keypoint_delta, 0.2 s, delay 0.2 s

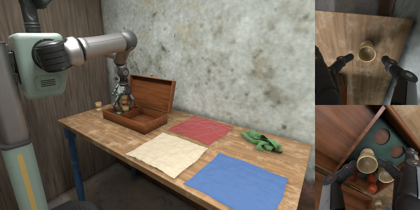R -227 436 1271, -1 100 0, -100 -1 -7, 41, tips 0 -31 145, 23 85 143, 0 27 146, -23 85 143. L -287 431 1597, 0 100 1, 65 0 76, 62, tips 0 41 145, 23 -101 130, 0 -39 146, -23 -99 132. Base. Camera 520, -1 32 95, 100 2 0

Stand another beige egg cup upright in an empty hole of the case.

R500510500486500499515500501t500511497i500500500m500483495r500500500 L498520500494500493507500507t500497500i500499499m500505500r500497497
